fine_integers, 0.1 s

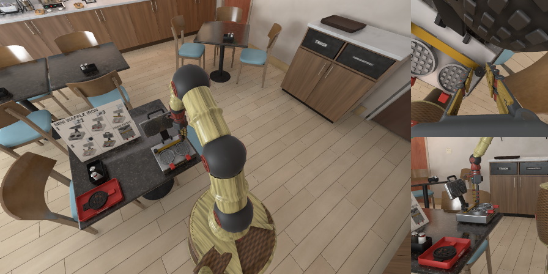R 591 -204 865, 1 0 -100, 41 -91 0, 35. Camera 31 137 1732, 41 -42 -81, -71 -70 0
59052,-20433,86475,30712,6537,152,3472

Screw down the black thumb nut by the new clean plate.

58999,-20360,86505,28368,13540,146,3476
